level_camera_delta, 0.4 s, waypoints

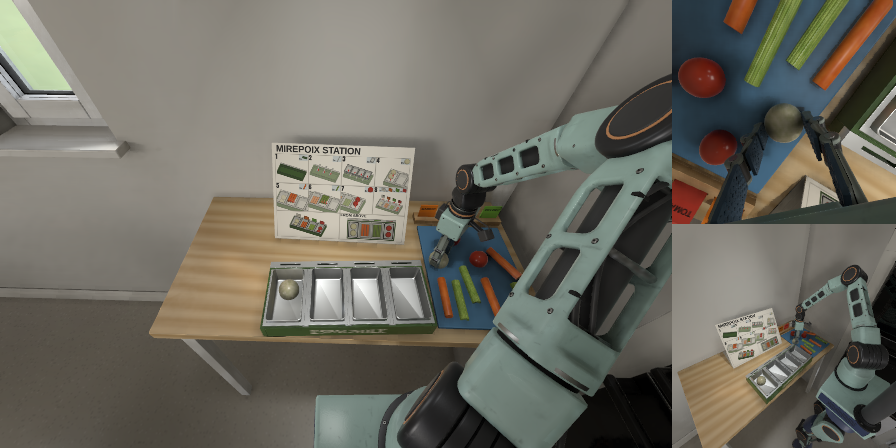R 309 672 494, -1 100 0, -68 -1 -73, 51. Base. Camera 1580, 0 74 67, 100 0 0

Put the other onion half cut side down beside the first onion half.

R478451492500500500496
